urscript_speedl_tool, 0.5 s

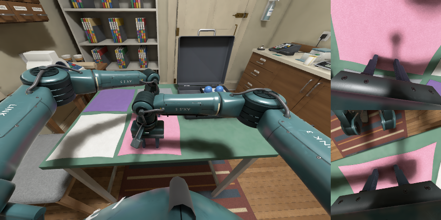R -61 406 260, 0 100 -1, -100 0 1, 44. L -61 406 443, 0 100 0, -100 0 -1, 44. Base. Head 6 40. Camera 419, 0 64 76, 100 0 0

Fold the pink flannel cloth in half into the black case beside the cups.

speedl(in_tool([0.000, 0.000, 0.002, 0.00, -0.01, 0.00]), a=5) # right
rq_move(165) # right
speedl(in_tool([0.000, 0.000, 0.001, 0.00, -0.01, 0.00]), a=5) # left
rq_move(166) # left
set_base([0.000, 0.000, 0.000])
set_head([0.00, 0.00])
